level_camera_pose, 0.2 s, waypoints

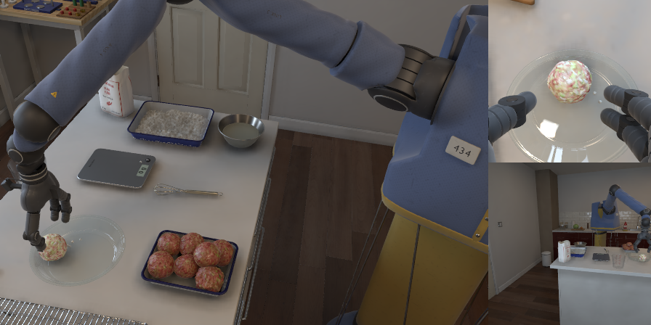R -444 882 789, -1 100 -1, 15 1 99, 78, tips 0 -51 177, 15 50 178, -15 50 178. Base. Camera 1890, 4 62 78, 100 -6 0
R389721447499600499515501599078t500500500i500500500m500500500 B500500500

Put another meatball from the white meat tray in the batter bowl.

R391720447500600500518501598081t500497500i500503500m500503500
